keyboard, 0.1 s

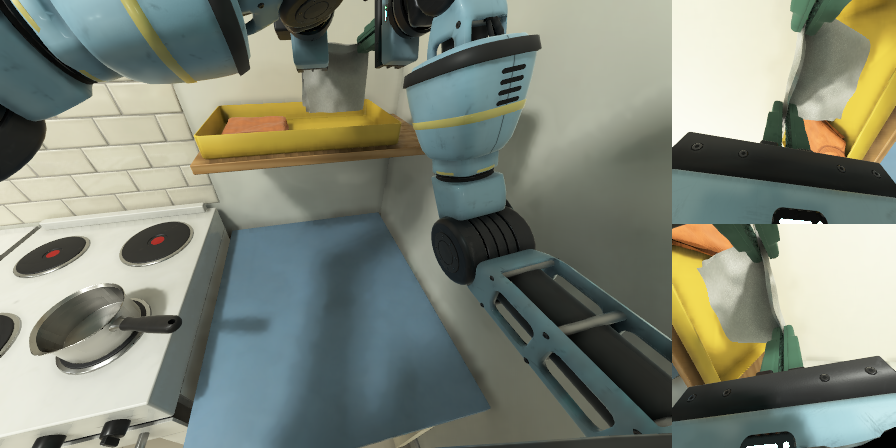R 52 11 518, -36 31 88, -7 -95 30, 3. L -43 13 502, -5 31 95, 6 95 -30, 6. Base. Head -3 40. Camera 1401, 0 64 76, 100 0 0

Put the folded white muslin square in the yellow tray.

R> a3 f2 w14 i1 x2 L> a2 f3 w15 i1
